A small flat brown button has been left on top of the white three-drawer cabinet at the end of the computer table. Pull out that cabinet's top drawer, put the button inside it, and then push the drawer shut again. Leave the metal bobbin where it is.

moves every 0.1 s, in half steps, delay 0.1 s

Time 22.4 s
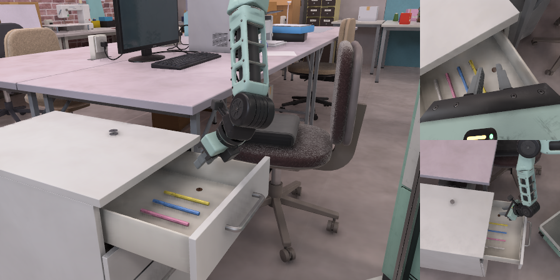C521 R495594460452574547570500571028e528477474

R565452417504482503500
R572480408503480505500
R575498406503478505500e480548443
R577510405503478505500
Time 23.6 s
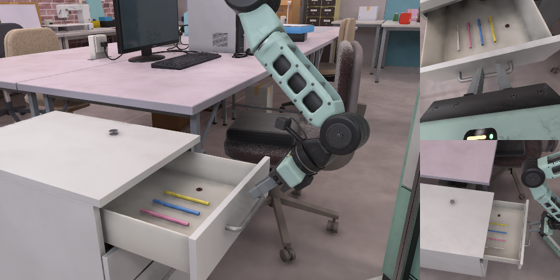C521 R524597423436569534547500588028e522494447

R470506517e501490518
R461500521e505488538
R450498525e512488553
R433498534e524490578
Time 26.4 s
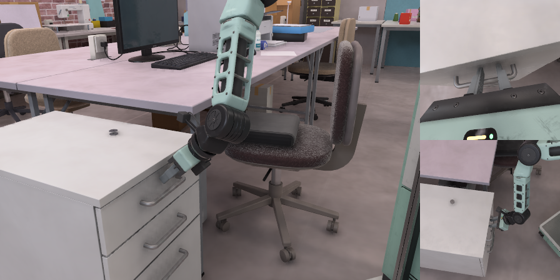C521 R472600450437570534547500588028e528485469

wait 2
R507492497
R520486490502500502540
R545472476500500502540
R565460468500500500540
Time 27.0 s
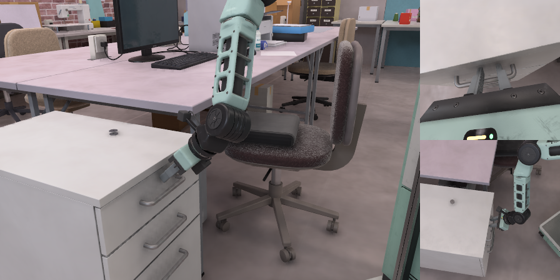C521 R473599450436569534547500588028e528485469

R572446465500500500540e496468511
R568442464502500500540
R552454471500500500537
R534468480
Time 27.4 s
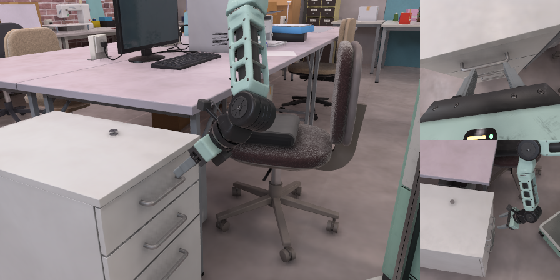C521 R485590443436569534547500588068e527479472

R518484491
hold
hold
hold
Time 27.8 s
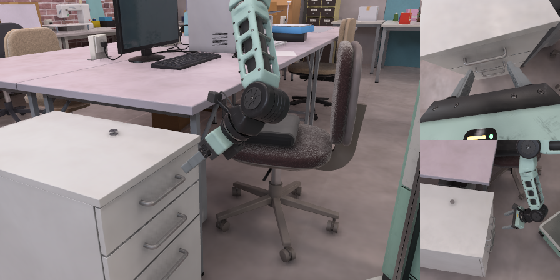C521 R490586441436570533547500588080e527477473

hold
hold
hold
hold
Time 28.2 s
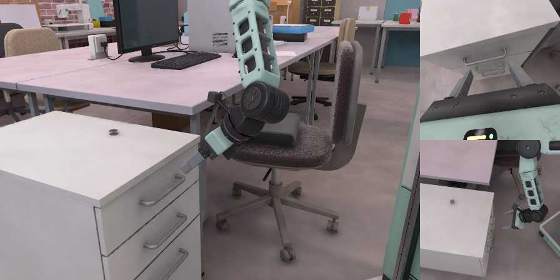C521 R490586441436570533547500588080e527477473

hold
hold
hold
hold
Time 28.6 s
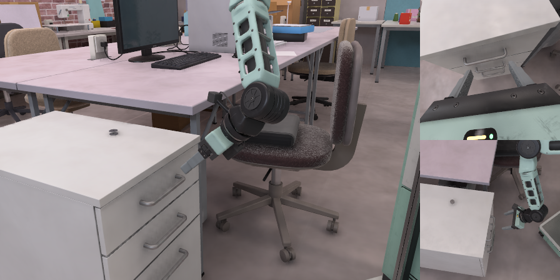C521 R490586441436570533547500588080e527477473

done
